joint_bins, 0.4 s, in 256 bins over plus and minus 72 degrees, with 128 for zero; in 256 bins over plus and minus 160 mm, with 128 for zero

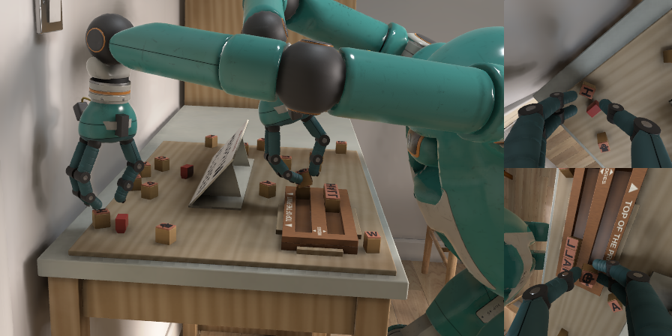R joints 142 36 -92 95 131 -78 73, 378 69 80, -31 5 -95, 94 16 -30, 17, tips 0 -18 146, 12 15 146, -12 18 147. L joints 125 43 -78 49 -85 92 -107, 692 151 62, 6 0 -100, -77 -64 -4, 31, tips 0 25 146, 12 -23 147, -12 -23 146. Torso joints 321. Base. Camera 559 1097 382, -9 -96 -28, -100 8 3

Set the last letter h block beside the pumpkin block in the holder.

127 128 128 129 126 129 127 5 128 128 128 128 128 128 128 128 128 127 129 128 132 127 125 129 64 128 128 128 128 128 128 128 128 128 128 128 128 128
